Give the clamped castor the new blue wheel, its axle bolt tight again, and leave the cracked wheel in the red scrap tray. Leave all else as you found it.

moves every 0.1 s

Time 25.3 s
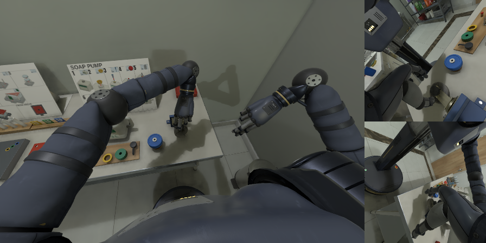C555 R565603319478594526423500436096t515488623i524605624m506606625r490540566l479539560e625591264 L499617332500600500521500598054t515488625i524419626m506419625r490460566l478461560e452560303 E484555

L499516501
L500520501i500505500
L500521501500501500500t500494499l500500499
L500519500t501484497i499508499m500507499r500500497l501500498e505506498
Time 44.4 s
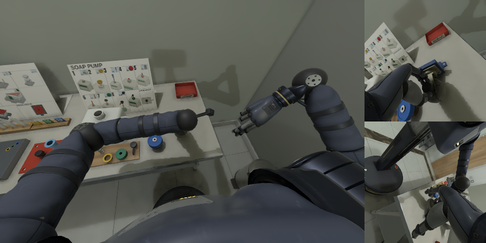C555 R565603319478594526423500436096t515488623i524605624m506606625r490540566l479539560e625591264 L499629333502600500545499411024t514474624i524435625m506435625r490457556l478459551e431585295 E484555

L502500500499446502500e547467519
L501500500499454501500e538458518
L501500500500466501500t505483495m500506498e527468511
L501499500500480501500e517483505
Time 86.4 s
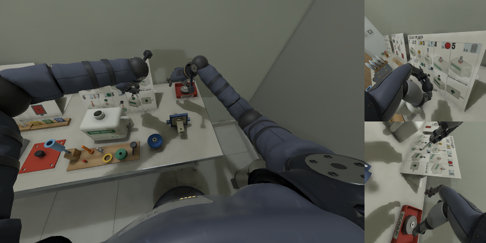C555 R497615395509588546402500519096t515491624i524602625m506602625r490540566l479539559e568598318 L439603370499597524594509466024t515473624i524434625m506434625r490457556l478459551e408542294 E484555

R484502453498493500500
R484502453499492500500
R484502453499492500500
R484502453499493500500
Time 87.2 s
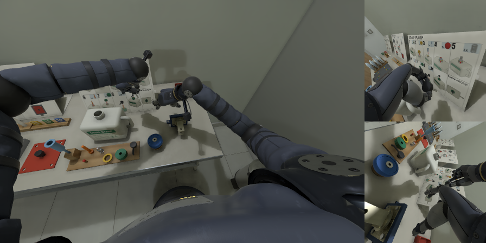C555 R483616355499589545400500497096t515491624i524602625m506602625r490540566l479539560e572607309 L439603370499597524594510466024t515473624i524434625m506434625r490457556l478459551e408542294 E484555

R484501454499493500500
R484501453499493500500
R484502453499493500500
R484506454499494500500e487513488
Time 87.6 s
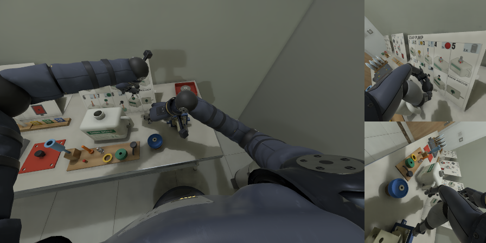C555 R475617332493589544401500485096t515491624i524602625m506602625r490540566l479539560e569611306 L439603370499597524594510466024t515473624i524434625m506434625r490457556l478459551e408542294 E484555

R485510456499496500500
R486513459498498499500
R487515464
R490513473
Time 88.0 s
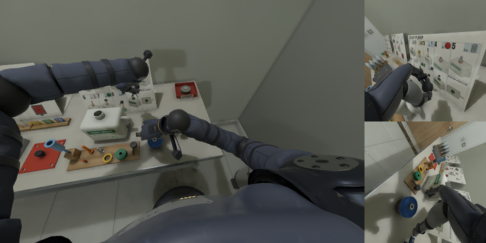C555 R469623315493590542402501483096t515491624i524602625m506602625r490540566l479539560e564617300 L439603370499597524594510466024t515473624i524434625m506434625r490457556l478459551e408542294 E484555

R494509481
R497505489
R499502496
hold
hold
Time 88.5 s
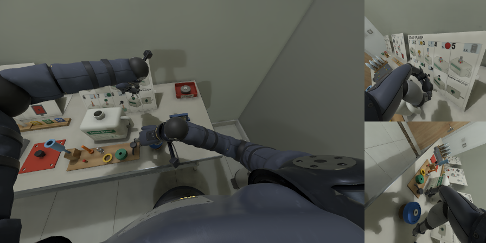C555 R468625311493590542402500483096t515491624i524602625m506602625r490540566l479539560e563619297 L439603370499597524594510466024t515473624i524434625m506434625r490457556l478459551e408542294 E484555

hold
R499507504
R498515507
R497520509
R497522510
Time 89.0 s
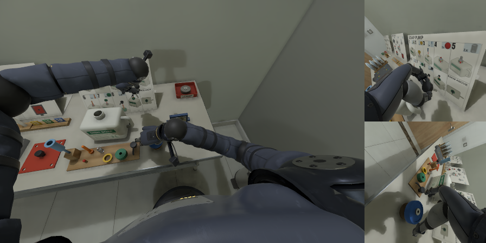C555 R467630314493590542402500483096t515491624i524602625m506602625r490540566l479539560e564620296 L439603370499597524594510466024t515473624i524434625m506434625r490457556l478459551e408542294 E484555

R497521510
R498518508
R499515507
R500513506
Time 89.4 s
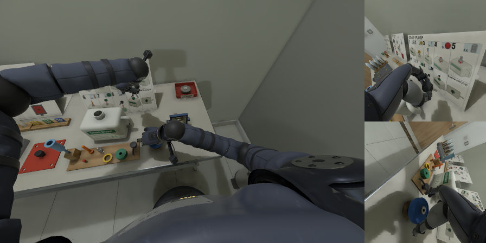C555 R466638318493590542402501483096t515491624i524602625m506602625r490540566l479539560e566620294 L439603370499597524594510466024t515473624i524434625m506434625r490457556l478459551e408542294 E484555

R500508503
hold
hold
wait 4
Rt500506500i500495500m500495500
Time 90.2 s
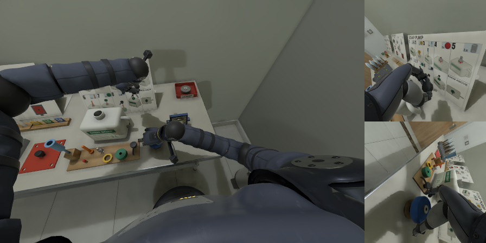C555 R466640319493590542402500483096t515491624i524602625m506602625r490540566l479539560e567621294 L439603370499597524594510466024t515473624i524434625m506434625r490457556l478459551e408542294 E484555

Lt503484496i499511497m499507498
Rt500505500i500495500m500495500
Rt500505500i500496500m500495500
Rt500506500i500495500m500495500
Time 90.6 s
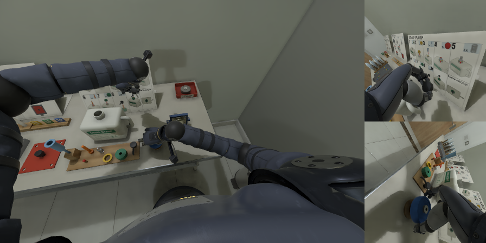C555 R466640319493590542402500483083t515498624i524596625m506596625r490540566l479539560e567621294 L439603370499597524594510466023t516473624i525434625m505435625r490457556l478459551e408542294 E484555

Ri500495500m500495500
Rt500505500i500496500m500495500
Rt500505500i500495500m500495500
Rt500505500i500495500m500495500
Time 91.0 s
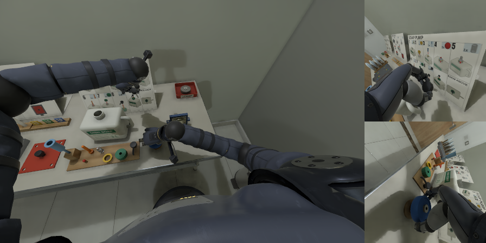C555 R466640319493590542402500483071t515504624i524590625m506590625r490540566l479539560e567621294 L439603370499597524594510466023t516473624i525434625m505435625r490457556l478459551e408542294 E484555

Rt500501500i501500500m500499500
Rt500505500i500499500m500498500
Rt500510500i500497500m500497499r500500497l501501498
Rt500514500i499494500m500495499
Rt500512500r500500497l501500497
R501495499t500513500i499492500m500493500r500500497l500500497
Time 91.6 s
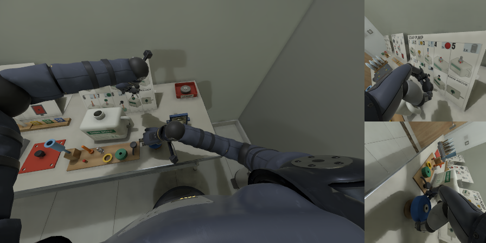C555 R466640319493590542402500483070t515505624i524590625m506590625r490540563l479539557e567621294 L439603370499597524594510466023t516473624i525434625m505435625r490457556l478459551e408542294 E484555

R504487498r500500497 Lt501483495m501505498
R514486494r500500497l500500498
R529492488r500500497l500501498
R540498485501500501500
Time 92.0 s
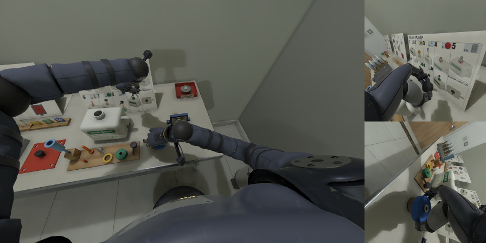C555 R473636316493590542402500483069t515505624i524589625m506589625r490540560l479540554e573620293 L439603370499597524594509466024t516473624i525434625m506435625r490457556l478459551e408542294 E484555

R545500485i500493501r500501497l500501498
R545501489501500500500e548489482
R543502496
R538503504r499501499l500501498
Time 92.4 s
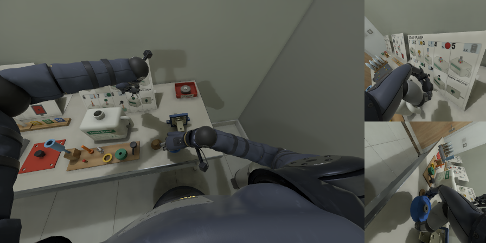C555 R494636312492590544402500482069t515505624i524589626m506589625r490541557l478541552e594614286 L439603370499597524594510466024t516473624i525434625m506435625r490457556l478459551e408542294 E484555

R532503511
R522503517
R510501521r500502499
R501500522
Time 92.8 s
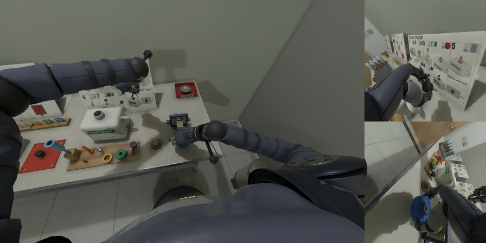C555 R501637319492590544402500482069t515505624i524589626m506589625r490542556l478542551e604606286 L439603370499597524594510466024t516473624i525434625m506435625r490457556l478459551e408542294 E484555

R497500520
R497499514
R499499506
hold
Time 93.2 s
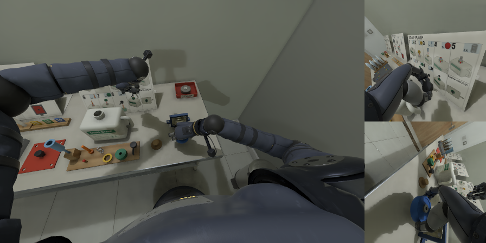C555 R500637324492590543402500483069t515505624i524589626m506589625r490543556l478542551e603606289 L439603370499597524594510466024t516473624i525434625m506435625r490457556l478459551e408542294 E484555

hold
hold
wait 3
R500500502499500500500
R500500504498500499500
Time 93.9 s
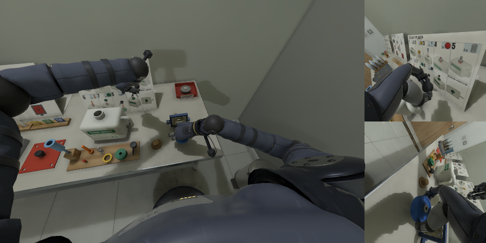C555 R501637324492590543402500483069t515505624i524589626m506589625r490543556l478542551e603605290 L439603370499597524594510466024t516473624i525434625m506435625r490457556l478459551e408542294 E484555

R500500505t501514500i499493500
R500499505499500500500
R499499505
R499499505
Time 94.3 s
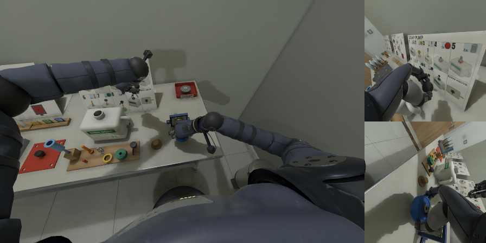C555 R500637327493591541402500483069t516505624i524589626m506589625r490543556l478542551e602605291 L439603370499597524594510466024t516473624i525434625m506435625r490457556l478459551e408542294 E484555

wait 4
Rt498513500
hold
hold
R500500501
R500500500t497514500
R500500499
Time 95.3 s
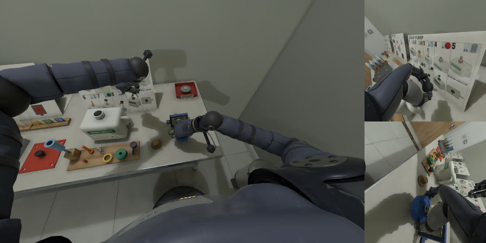C555 R500637327493591541402500483069t517505624i524589626m506589626r490543556l478542551e602605292 L439603370499597524594510466024t516473624i525434625m506435625r490457556l478459551e408542295 E484555

R500499499
R500499501
R500499502
R500500502
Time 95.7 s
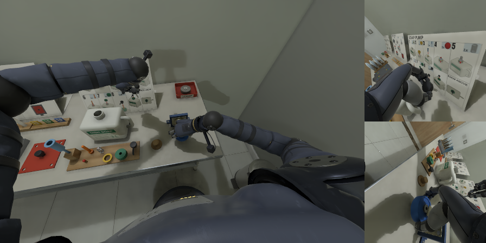C555 R500637327493591541402500483069t514505624i524589626m506589626r490543556l478542551e602605292 L439603370499597524594510466024t516473624i525434625m506435625r490457556l478459551e408542294 E484555

Lt503483496i497511497m500507498
hold
hold
Rt501513500
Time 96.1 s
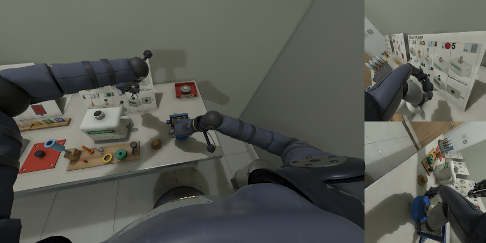C555 R500637328493591541402500483069t514505624i524589626m506589626r490543556l478542551e602605292 L439603370499597524594510466024t517473624i524434625m506435626r490457556l478459551e408542294 E484555

hold
hold
R499500502502500500500
R499500504
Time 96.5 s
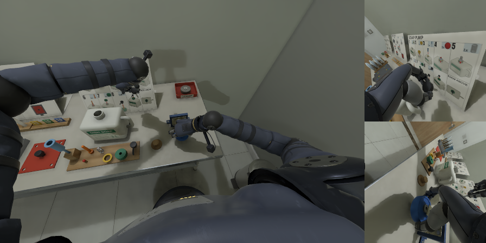C555 R500637328493590542402500483069t515505624i524589626m506589626r490543556l478542551e602605292 L439603370499597524594510466024t517473624i523434625m506435626r490457556l478459551e408542294 E484555

R499500506502500500500 Lt500483495i499511497m500506498
R499499507
R499499507
R499500506
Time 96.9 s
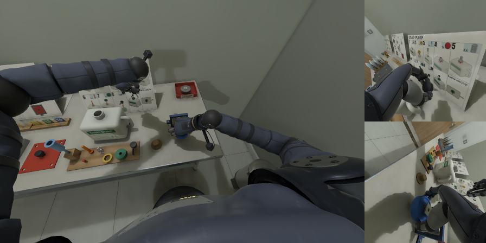C555 R500637330493590544402501483069t515505624i524589626m506589626r490543556l478542551e601605293 L439603370499597524594510466024t516473624i524434625m506435626r490457556l478459551e408542294 E484555

R499500505
R499499503
hold
hold
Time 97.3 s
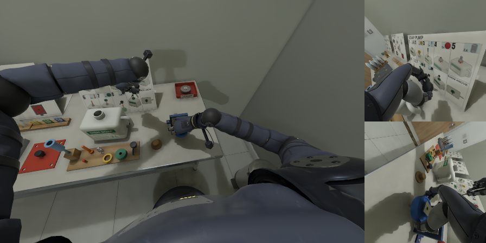C555 R499637332493590544402501483069t515505624i524589626m506589626r490543556l478542551e600605293 L439603370499597524594510466024t516473624i524434625m507435626r490457556l478459551e408542294 E484555

Rt502514500i499493500
hold
hold
R500500500500499500500t500507500i499497500m500497500
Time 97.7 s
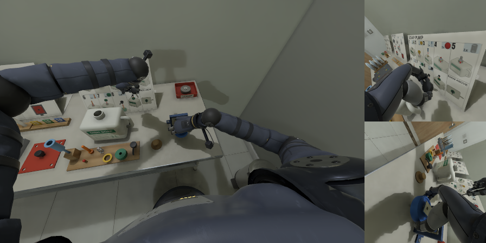C555 R499637332493590544402500483069t516505625i524589625m506589626r490543556l478542551e600605293 L439603370499597524594510466024t516473624i524434625m507435626r490457556l478459551e408542294 E484555

Rt499500500i501500500m501500500 L501500499
Rt499498500i500501500m500502500 L508500495499500500500
R500498499t499497500i500503500m500503500 L518499489497500500500
R501490495t499497500i500504500m500504500 L527499484496500500500
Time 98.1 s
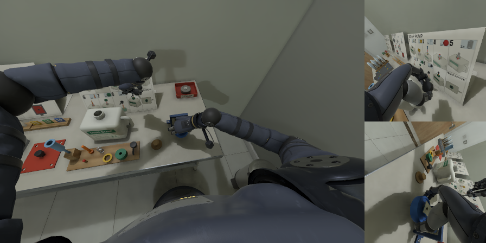C555 R499637332492590544402500482075t515502624i524592625m506591626r490543556l478542551e600605294 L445603367499598521594509466024t516473624i524434625m507435626r490457556l478459551e409542295 E484555

R502481491t500493500i500508500m500508500r500499502l500499501 L533499480495500500500
R503475487t500490500i500509500m500510500r500497503l501498505 L538500477495500500500e519499508
R505472486r500499505l500499504 L540500475494500500500e523499509
R513470486499498500500i500503500r500499503l501498504 L541499475494500500500e524498508
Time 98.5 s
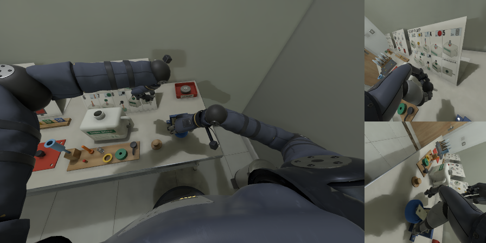C555 R501625327492590544402500481095t515492624i524602625m506601626r490541560l478540555e602602295 L461603357499599514594506465024t516473624i524434625m507435626r490457556l478459551e418542299 E484555

R523471487498495500500i500501500r500501505l500499504 L541500475495500500500
R536477490498492499500r500499505l501499504 L541500476496500500500
R545483493498490499500r500499505l500501503 L541500475496500499500e529499507
R549486495497489499500l501500502 L541499475495500499500e529502506
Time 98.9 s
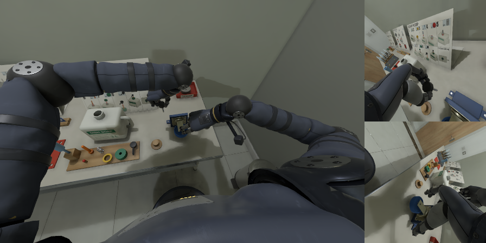C555 R515617323489591541404501471096t515492624i524602625m506602626r490540565l479539559e617586291 L477603347500600508594503465024t516473624i524434625m507435626r490457556l478459551e429542302 E484555

R550486495497488499500l500500501 L540499475495500500500
R549487496497488499500 L539501476496500500500
R549487497498488499500 L536503478496500500500
R549487497498488499500 L529507482
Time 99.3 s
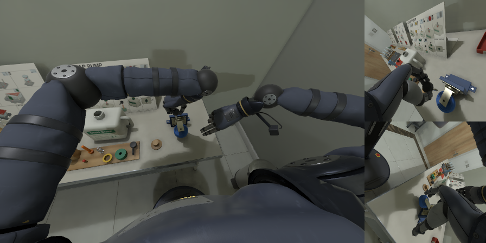C555 R539610320483592534412501452096t515492624i524602625m506602626r490540566l478539560e632551280 L495604336499600501594501465024t516473624i524434625m507435626r490457556l478459551e442545304 E484555

R549486498498489499500 L521512487498500499500
R548486499498490499500 L510516493
R546487498498490499500 L502515498
R540489497498491499500 L500510500
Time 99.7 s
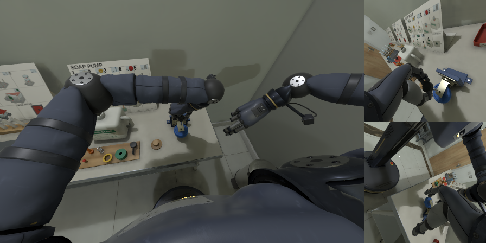C555 R559604319479593529420501440096t515492624i524602625m506602626r490540566l478539560e631527269 L499610333500600500594500465024t516473624i524434625m507435626r490457556l478459551e448549304 E484555

R531492498498493499500
R517496499499496499500
hold
R501501500
hold
